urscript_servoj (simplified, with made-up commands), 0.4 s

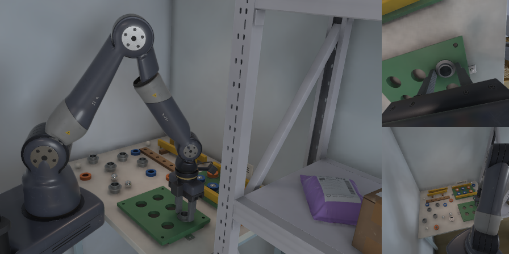R joints 47 42 106 0 32 -29, 314 -273 837, 0 0 -100, -31 -95 0, 46. Torso joints 515. Base. Camera -501 -753 1481, 81 47 -36, 52 -85 5
servoj([0.8200, 0.7283, 1.8572, -0.0023, 0.5537, -0.4994])
rq_move(148)
set_torso([0.515])
set_base([0.000, 0.000, 0.0000])

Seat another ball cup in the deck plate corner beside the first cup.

servoj([0.7426, 0.5856, 1.9353, -0.0026, 0.6182, -0.4219])
